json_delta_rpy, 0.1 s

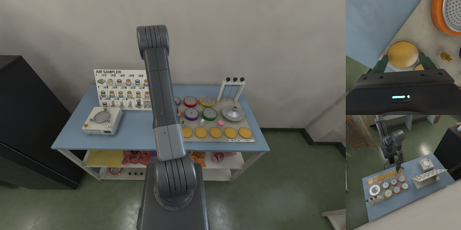R 441 20 789, 0 0 -100, 71 -70 0, 86. Base. Head 1 49. Camera -90 2 1571, 65 1 -76, 2 -100 0

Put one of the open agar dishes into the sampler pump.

{"arm": {"position": {"x": 0.5, "y": 2.6, "z": 4.1}, "rotation": {"roll": 0.0, "pitch": 0.1, "yaw": 0.0}, "grip": 0.74}}
